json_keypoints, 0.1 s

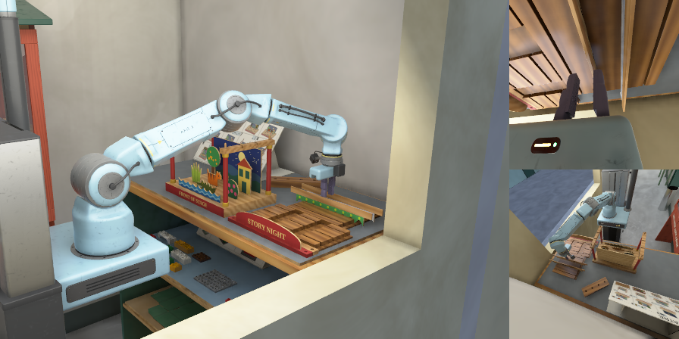R 734 -165 88, 0 0 -100, 100 -1 0, 22. Camera -467 -1150 603, 64 71 -28, 75 -67 1
{"arm": {"points": [733.7, -165.0, 207.6, 712.7, -165.0, 87.6, 754.9, -165.6, 87.7]}}

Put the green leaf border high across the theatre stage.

{"arm": {"points": [736.1, -164.7, 192.9, 715.1, -164.9, 72.9, 757.3, -165.1, 72.9]}}
